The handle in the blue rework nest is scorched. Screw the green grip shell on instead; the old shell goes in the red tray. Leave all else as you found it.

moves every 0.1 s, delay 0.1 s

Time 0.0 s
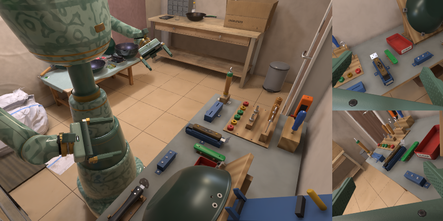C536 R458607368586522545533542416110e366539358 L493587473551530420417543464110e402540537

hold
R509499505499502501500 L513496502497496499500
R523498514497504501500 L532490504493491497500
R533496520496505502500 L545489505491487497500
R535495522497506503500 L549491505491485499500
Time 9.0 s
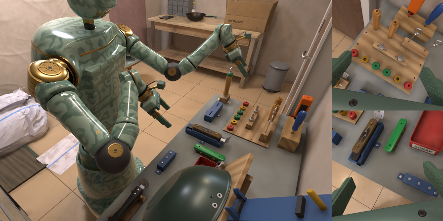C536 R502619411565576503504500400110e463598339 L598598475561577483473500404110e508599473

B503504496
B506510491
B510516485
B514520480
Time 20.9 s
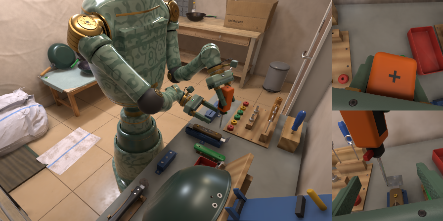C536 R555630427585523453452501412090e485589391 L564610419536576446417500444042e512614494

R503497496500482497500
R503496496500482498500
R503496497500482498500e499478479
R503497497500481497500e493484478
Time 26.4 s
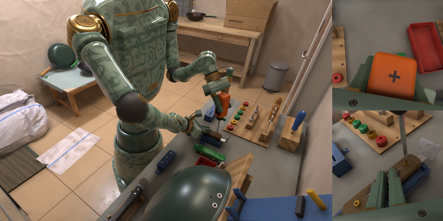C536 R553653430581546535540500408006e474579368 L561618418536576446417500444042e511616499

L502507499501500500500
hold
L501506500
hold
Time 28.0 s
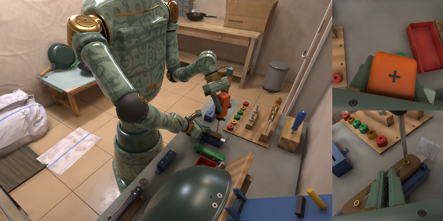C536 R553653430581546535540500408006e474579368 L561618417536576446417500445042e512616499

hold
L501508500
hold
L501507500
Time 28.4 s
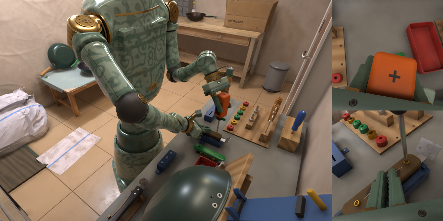C536 R553653430581546535540500408006e474579368 L561617417536576446417500445042e512616499

hold
hold
hold
hold
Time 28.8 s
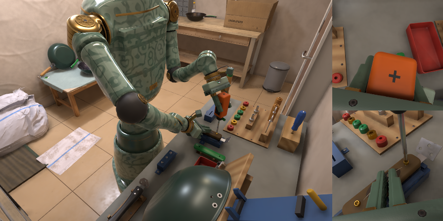C536 R553653430581546536540500408006e474579368 L561617417536576446417500445042e512616499

hold
hold
hold
hold
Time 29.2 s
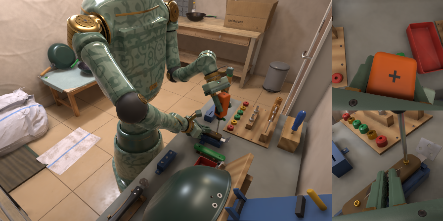C536 R553653430581546535540500408006e474579368 L561617417536576446417500445042e512616499

L501503500
L501496500
L499487501
L496479503
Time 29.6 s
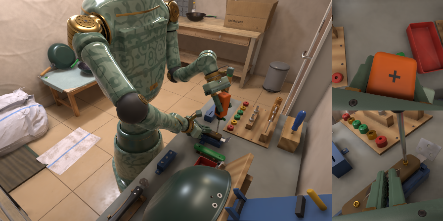C536 R553653430581546536540500408006e474579367 L561616417536577446417500445042e512616498

L488478508
L481480512
L473488518
L466496522
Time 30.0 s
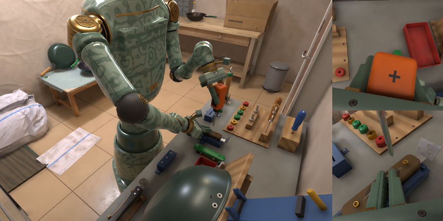C536 R553653430581546536540500408006e474579368 L555608421536576446417500445042e516615498

L466502522e486508524
L471507519e484507524
L480515513e480506522
L489520507e479505519
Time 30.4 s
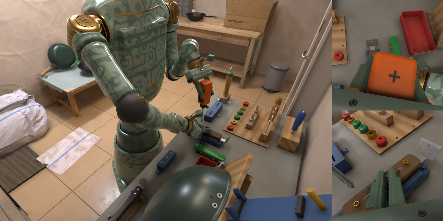C536 R553653430581546536540500408006e474579368 L542610430536576446417500445042e510618507

L495514503
hold
hold
hold
L500503500
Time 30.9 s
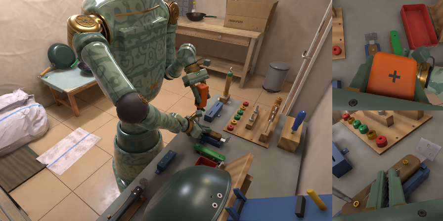C536 R553653430581546536540500408006e474579368 L540614431535577446417500445042e505619512

L501506500
L501507500
L501507501
L500507501
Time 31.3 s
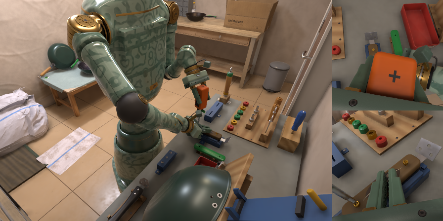C536 R553653430581546536540500408006e474579368 L541616431535577446417500445042e503619513

L500506501
L500508500
L500511499
hold
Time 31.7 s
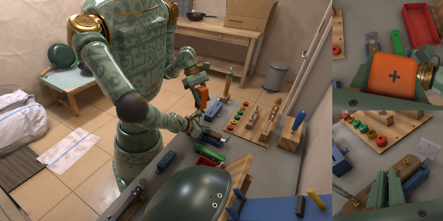C536 R553653430581546535540500408006e474579368 L541617431536576446417501445042e502619515

hold
hold
L502511497
hold
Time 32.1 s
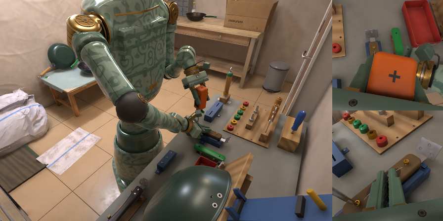C536 R553653430581546535540500408006e474579368 L540617431535577447417500445042e503619514

hold
L500511498
L501509497
hold
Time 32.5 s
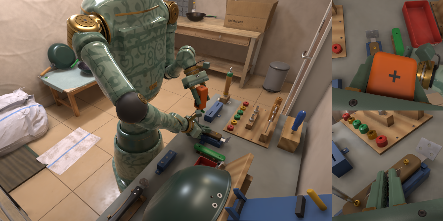C536 R553653430581546535540500408006e474579368 L540617432535577447417500445042e503619514

L502509499
hold
hold
L502508498
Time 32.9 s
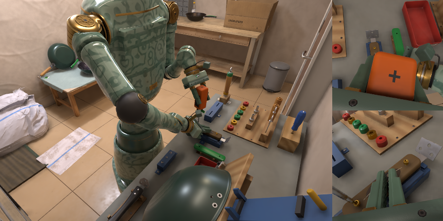C536 R553653430581546535540500408006e474579368 L540617431535577447417500445042e504619514

R501502499
hold
hold
L502508498
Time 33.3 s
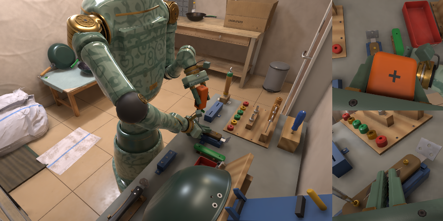C536 R553653430581546535540500408006e474579368 L540617431535577447417500445042e504619514

hold
hold
hold
L502508498
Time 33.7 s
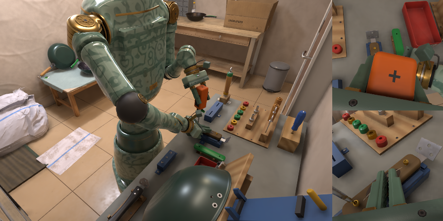C536 R553653430581546535540500408006e474579368 L540617431535577447417500445042e504619514

hold
hold
hold
hold
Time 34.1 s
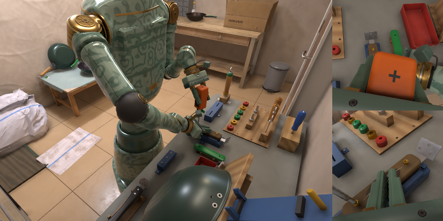C536 R553653430581546535540500408006e474579368 L540617431536576446417500445042e503619514

hold
hold
hold
hold
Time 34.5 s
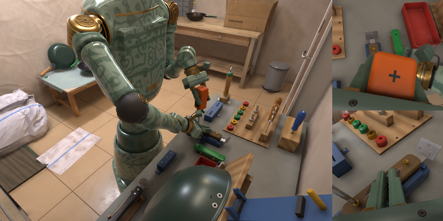C536 R553653430581546535540500408006e474579368 L540617431536577446417500445042e503619514

hold
hold
hold
hold
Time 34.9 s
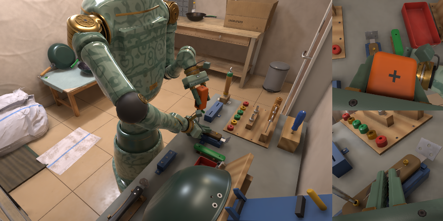C536 R553653430581546535540500408006e474579368 L540617431536577447417500445042e503619514

hold
hold
L500502499
L500498499
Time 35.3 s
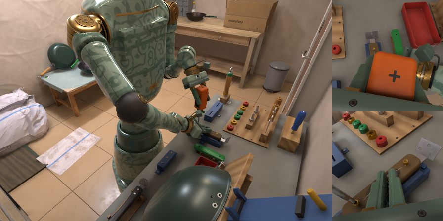C536 R553653430581546535540500408006e474579368 L540617431536577446417500445042e503619514

L500493499
L500490499
L499492500
hold
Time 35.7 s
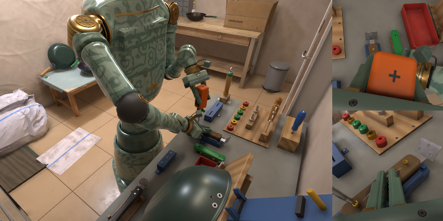C536 R553653430581546536540500408006e474579368 L540615431535577447417500445042e504619513

hold
hold
R499497499500501501500 L504484506
R499492498499503501506 L511469511
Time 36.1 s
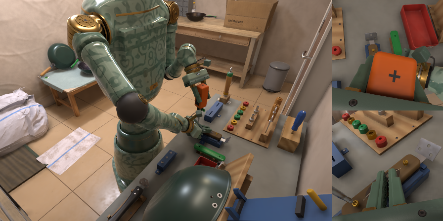C536 R553653430581547535540500408006e474579368 L540614431535577447417500445042e504619512

R500486496499509501500 L524469515
R498486494499515502505 L536478516
R497488495499517504500 L545486516
R497491498500517506506 L549490515
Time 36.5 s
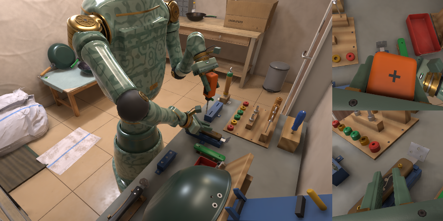C536 R552648428584549522525500403017e475576366 L552603437535577446416500445042e518617510

R498493500501517507500 L551492515
R498495502501516508500 L551492515
R498496503501516509500 L550492514
R498495504501516509507 L550492514e516492490
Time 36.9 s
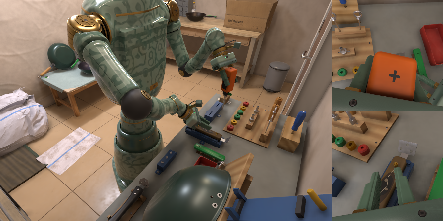C536 R552645428581558503501503400023e477576369 L574600443535577446416500445042e528614511

R497496505501516508500 L550493515500499500500e511492480
R497496505502516508500 L546493513e510491476
R497496504502516508500 L529495508500500500500e507494484
R497496505501516509506 Le502498494
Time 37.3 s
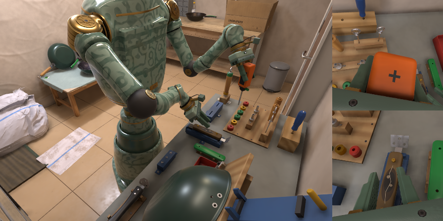C536 R551643429572568486477505403030e480580374 L595597448535577446417500445042e535610504

R496495506501516509500 L500499501
R496495506501516508500
R497495505501516508500
R497495505501515508500
